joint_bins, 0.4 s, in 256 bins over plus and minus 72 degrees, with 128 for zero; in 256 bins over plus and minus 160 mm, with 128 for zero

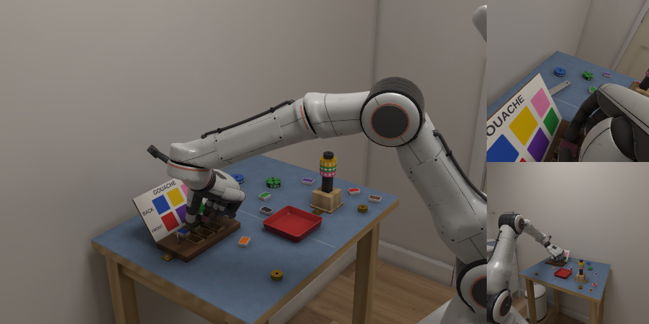R joints -33 27 88 -68 82 112, 683 214 27, 33 7 -94, 21 -98 0, 5, tips 24 46 155, 26 81 157, 9 64 89, -14 61 80, -31 59 72. Torso joints 340. Camera -340 874 739, 72 -56 -42, -62 -78 -3

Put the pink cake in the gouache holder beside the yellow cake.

128 128 127 128 129 127 12 128 121 130 127 134 131 128 128 128 128 128 128 128 128 128 128
